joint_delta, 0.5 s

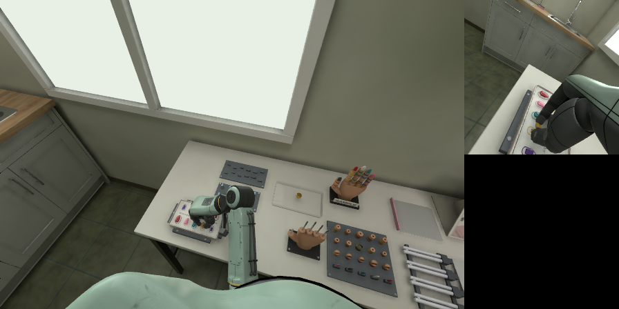R joints -42 0 114 39 -98 -54, 267 360 59, -11 2 -99, -33 94 5, 1, tips 19 42 149, 21 70 150, 8 53 85, -13 49 76. Torso joints 669. Base. Head 41 49. Camera 89 52 847, 50 44 -75, 66 -75 0

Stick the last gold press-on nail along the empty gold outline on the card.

R501500497501500503499t500503499i500498499m500500501r500500500 B500500500 E499500
